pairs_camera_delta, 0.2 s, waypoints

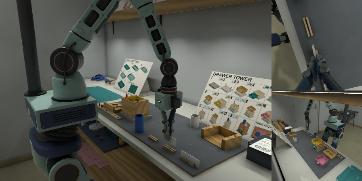R 133 183 888, 2 97 24, 84 -15 52, 2. Base. Camera 466, -1 -97 -24

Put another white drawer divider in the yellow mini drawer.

position x=-10 y=-29 z=+34 rotation rx=-0.2 ry=-0.1 rz=+0.5 grip=-2 | base forward=+0 left=+0 turn_left=+0.0
